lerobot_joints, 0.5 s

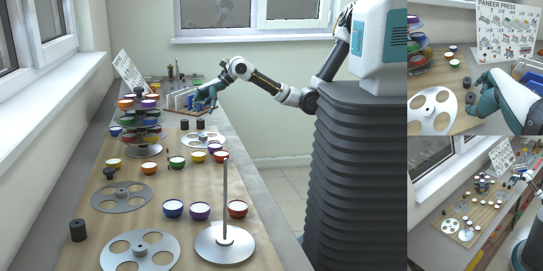R joints 24 -5 101 0 -76 36, 589 -171 89, 22 43 -87, 89 -45 0, 34, tips 15 13 124, 15 81 126, 6 43 75, -10 40 66, -22 39 60. Torso joints 316. Base. Camera 559 1182 504, 2 -93 -36, -100 -1 -1
{"j1.pos": 23.9, "j2.pos": -4.6, "j3.pos": 100.7, "j4.pos": 0.1, "j5.pos": -75.5, "j6.pos": 36.5, "grip.pos": 36, "thumb_x.pos": 14.7, "thumb_y.pos": 12.7, "thumb_z.pos": 124.3, "index_x.pos": 15.0, "index_y.pos": 80.7, "index_z.pos": 125.5, "middle_x.pos": 6.0, "middle_y.pos": 43.5, "middle_z.pos": 74.5, "ring_x.pos": -9.7, "ring_y.pos": 40.2, "ring_z.pos": 66.2, "little_x.pos": -21.5, "little_y.pos": 39.3, "little_z.pos": 59.8, "t1.pos": 315.6, "forward.pos": 0.0, "left.pos": 0.0, "turn_left.pos": 0.0}

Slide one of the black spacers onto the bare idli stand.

{"j1.pos": 22.3, "j2.pos": -4.7, "j3.pos": 95.1, "j4.pos": 0.3, "j5.pos": -67.9, "j6.pos": 37.4, "grip.pos": 21, "thumb_x.pos": 14.8, "thumb_y.pos": 22.3, "thumb_z.pos": 124.3, "index_x.pos": 15.1, "index_y.pos": 71.1, "index_z.pos": 125.6, "middle_x.pos": 6.0, "middle_y.pos": 43.5, "middle_z.pos": 74.6, "ring_x.pos": -9.8, "ring_y.pos": 40.2, "ring_z.pos": 66.7, "little_x.pos": -21.4, "little_y.pos": 39.3, "little_z.pos": 59.9, "t1.pos": 315.5, "forward.pos": 0.0, "left.pos": 0.0, "turn_left.pos": 0.0}
